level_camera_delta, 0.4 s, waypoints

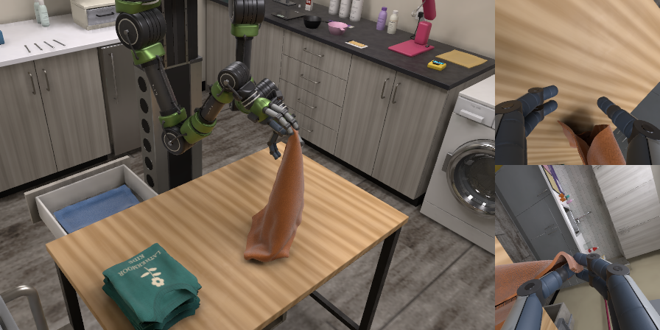R 158 645 1150, 72 15 -68, -14 -92 -36, 0, tips 0 -7 144, 12 3 146, -12 4 145. L 182 879 1386, 14 96 -24, 87 -24 -43, 55, tips 0 37 146, 12 -35 146, -12 -36 146. Base. Camera 1851, 3 56 83, 100 -5 0

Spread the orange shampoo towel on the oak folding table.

R497496492528514478500t500528483i500478486m500479488 L491500494475481489501t500500500i500500500m500500500 B500500500
